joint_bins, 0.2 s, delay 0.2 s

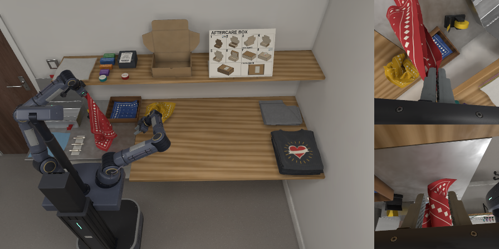R joints 77 48 70 98 -21 69 -94, 413 -287 948, 1 71 -70, -100 1 0, 34. L joints -34 26 31 62 -45 99 7, 425 -17 1302, 42 0 -91, 65 70 30, 2. Torso joints 517. Base. Camera -847 -708 2449, 66 3 -75, 1 -100 -3

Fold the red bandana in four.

128 128 128 128 128 128 128 80 125 128 123 125 130 129 155 1 128 128 128 128
